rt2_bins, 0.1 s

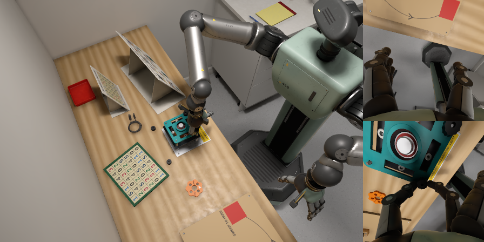R 488 -210 120, -5 -2 -100, -94 -34 5, 19, tips 0 -22 145, 23 103 128, 0 15 147, -23 103 129. L 440 282 276, 0 0 -100, 0 -100 0, 126, tips 0 76 145, 23 -74 147, 0 -74 147, -23 -74 147. Base. Camera 887 263 1222, -29 -43 -86, -80 60 -4

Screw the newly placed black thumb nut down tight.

0 128 129 128 128 128 83 247 128 128 128 128 128 128 128 128 128 128 128 128 128 128 128 128 128 128 0 128 128 128 128 128 128 128 128 128 128 128 128 128 128 128
